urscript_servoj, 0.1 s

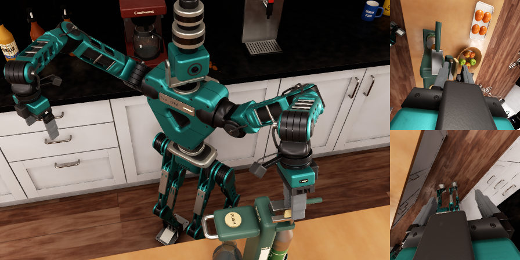R joints 143 27 -128 67 -46 102 -151, 484 -226 1274, 0 0 -100, 0 -100 0, 94. L joints -5 136 19 63 -65 103 -60, 382 536 1364, 19 27 -94, 70 63 33, 32. Torso joints 228. Camera 893 601 2093, -58 -38 -72, -55 83 1
servoj([2.4961, 0.4772, -2.2271, 1.1772, -0.7970, 1.7727, -2.6362]) # right
rq_move(0) # right
servoj([-0.0928, 2.3752, 0.3311, 1.0914, -1.1288, 1.7990, -1.0402]) # left
rq_move(168) # left
set_torso([0.228])

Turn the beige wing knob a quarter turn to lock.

servoj([2.4963, 0.4781, -2.2272, 1.1774, -0.7972, 1.7728, -2.6366]) # right
servoj([-0.1100, 2.3706, 0.3241, 1.0947, -1.1316, 1.7930, -1.0443]) # left
rq_move(173) # left
